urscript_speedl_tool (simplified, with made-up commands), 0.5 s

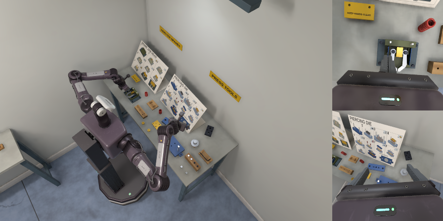R 116 1382 753, 30 73 61, 89 0 -45, 110. L -328 1678 1244, 26 94 20, 61 0 -79, 1. Base. Camera 2591, 1 85 52, 100 -1 0

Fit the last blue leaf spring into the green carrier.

right: speedl(in_tool([0.000, 0.000, 0.000, 0.00, 0.00, 0.00]), a=5)
right: rq_move(0)
left: speedl(in_tool([-0.003, 0.000, 0.019, 0.00, 0.00, 0.00]), a=5)
left: rq_move(255)
set_base([0.000, 0.000, 0.000])
